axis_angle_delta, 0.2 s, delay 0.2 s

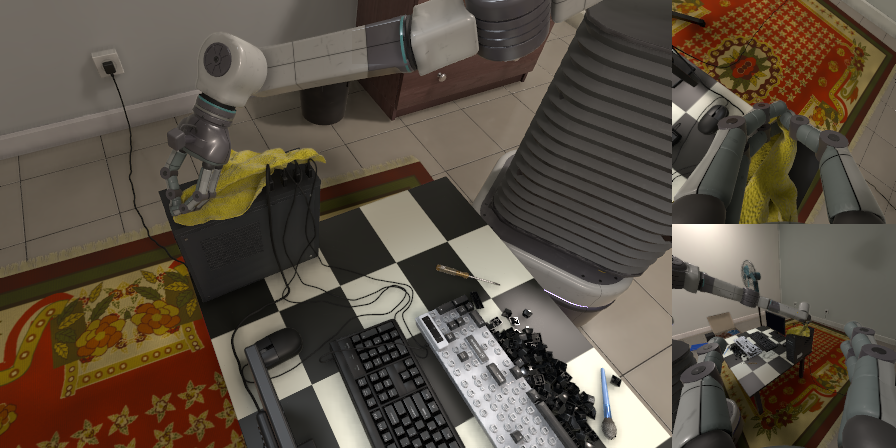R 650 -38 650, -28 96 -7, 96 29 3, 126, tips 0 -75 146, 12 74 147, -12 74 147. L 603 833 293, 7 64 -77, 99 3 12, 0, tips 0 4 146, 12 -5 147, -12 -5 147. Camera 170 1085 839, 29 -53 -80, -84 -54 5

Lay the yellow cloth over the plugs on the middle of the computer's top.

right position: 0.0 0.0 0.0
left position: -0.1 -0.2 -0.7; thumb: 0.0 0.2 -0.5; index: 0.0 -0.3 -0.3; middle: 0.0 -0.3 -0.3
